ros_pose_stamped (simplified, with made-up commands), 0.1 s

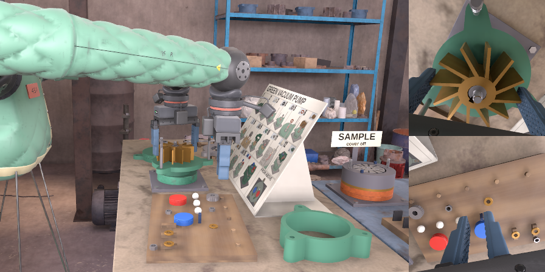R 649 -501 128, 0 0 -100, -4 -100 0, 20. L 566 -190 95, 0 0 -100, 94 35 0, 104. Camera 508 -1324 389, 12 97 -22, 99 -11 3
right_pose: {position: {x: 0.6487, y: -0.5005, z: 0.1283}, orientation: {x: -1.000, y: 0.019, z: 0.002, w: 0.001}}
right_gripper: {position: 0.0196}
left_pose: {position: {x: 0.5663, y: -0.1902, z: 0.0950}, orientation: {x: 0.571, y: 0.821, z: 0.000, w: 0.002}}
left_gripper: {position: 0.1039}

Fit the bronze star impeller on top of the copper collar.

right_pose: {position: {x: 0.6485, y: -0.5006, z: 0.1285}, orientation: {x: -1.000, y: 0.019, z: 0.002, w: 0.001}}
left_pose: {position: {x: 0.5655, y: -0.1903, z: 0.0945}, orientation: {x: 0.571, y: 0.821, z: 0.000, w: 0.002}}
left_gripper: {position: 0.1100}
